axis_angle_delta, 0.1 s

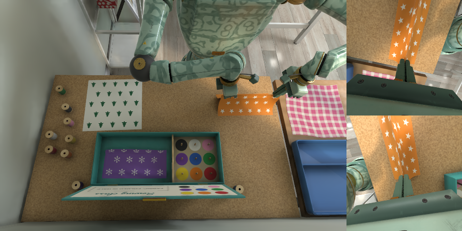R 384 10 95, 0 20 -98, 100 3 1, 2. L 381 219 95, 1 -22 -98, -100 -2 0, 2. Base. Camera 775 -238 842, -37 3 -93, 1 100 3

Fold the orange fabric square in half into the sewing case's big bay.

right position: 0.7 -0.7 2.5; rotation: -0.02 -1.00 0.00 0.5; gripper: 0.4
left position: 0.4 -0.7 2.5; rotation: -0.02 -0.68 0.73 0.7; gripper: 0.2
base: 0.0 0.0 0.0
